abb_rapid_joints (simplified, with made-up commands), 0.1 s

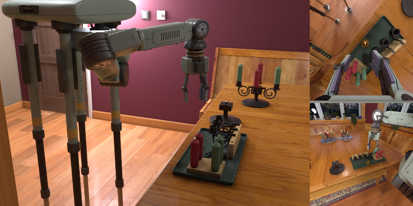R joints 63 111 -67 124 -61 95 -76, 580 36 987, 2 0 -100, 60 80 1, 57. Torso joints 618. Base. Camera 1090 -987 1324, -53 79 -30, 83 56 0
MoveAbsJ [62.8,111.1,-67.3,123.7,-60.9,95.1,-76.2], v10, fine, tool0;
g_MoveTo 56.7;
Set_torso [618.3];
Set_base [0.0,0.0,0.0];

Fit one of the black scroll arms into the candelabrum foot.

MoveAbsJ [57.0,110.4,-70.4,122.5,-63.9,93.6,-60.4], v300, fine, tool0;
g_MoveTo 47.0;
Set_base [-0.1,-0.2,0.0];
